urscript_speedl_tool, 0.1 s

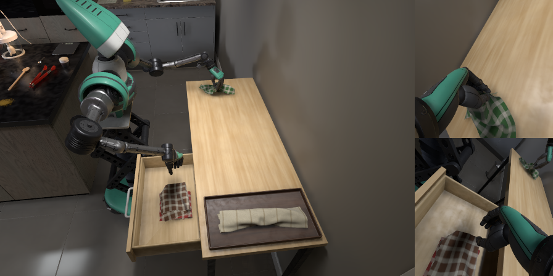R -175 977 767, -1 99 -15, 6 15 99, 28, tips 15 25 124, 21 69 126, 4 68 125, -13 69 122, -27 71 109. L 65 937 1433, 0 100 -1, -85 0 53, 0, tips 15 -38 124, 23 -50 126, 4 -48 125, -13 -47 122, -28 -49 110. Base. Camera 1863, 0 70 71, 100 0 0

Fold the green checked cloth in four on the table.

speedl(in_tool([-0.014, 0.004, -0.024, -0.08, 0.12, 0.15]), a=5) # right
rq_move(176) # right
set_thumb([0.000, 0.000, 0.000]) # right
set_index([0.000, 0.000, 0.000]) # right
set_middle([0.000, 0.000, 0.000]) # right
set_ring([0.000, 0.012, 0.000]) # right
set_little([0.000, 0.000, 0.000]) # right
speedl(in_tool([0.006, -0.004, -0.034, 0.04, 0.07, -0.04]), a=5) # left
rq_move(255) # left
set_thumb([0.000, 0.000, 0.000]) # left
set_index([0.000, 0.000, 0.000]) # left
set_middle([0.000, 0.000, 0.000]) # left
set_ring([0.000, 0.000, 0.000]) # left
set_little([0.000, 0.000, 0.000]) # left
set_base([0.000, 0.000, 0.00])
